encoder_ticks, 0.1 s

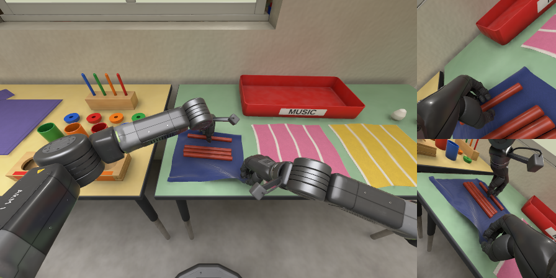R joints 50 53 -58 134 37 -70 52, 411 -125 21, 3 12 -99, 93 37 8, 0, tips 15 45 122, 21 56 125, 4 55 124, -13 52 122, -27 54 109. L joints 80 16 -80 82 42 -71 61, 605 -6 20, -1 -4 -100, -99 14 0, 22, tips 15 -29 124, 21 -65 125, 4 -67 125, -12 -64 122, -28 -66 109. Torso joints 207. Base. Head 0 40. Camera 141 -1 512, 68 0 -74, 0 -100 0
2614,2654,1385,3573,2464,1250,2644,0,15,45,122,21,56,125,4,55,124,-13,52,122,-27,54,109,2958,2229,1138,2976,2528,1243,2744,22,15,-29,124,21,-65,125,4,-67,125,-12,-64,122,-28,-66,109,207,0,0,2048,2049,2503

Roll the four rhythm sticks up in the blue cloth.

2614,2654,1385,3573,2464,1250,2644,0,16,50,120,20,51,123,4,54,124,-13,53,122,-27,54,109,2958,2229,1138,2976,2528,1243,2744,20,15,-32,123,21,-63,125,4,-65,125,-12,-62,122,-28,-64,109,207,0,0,2048,2049,2503
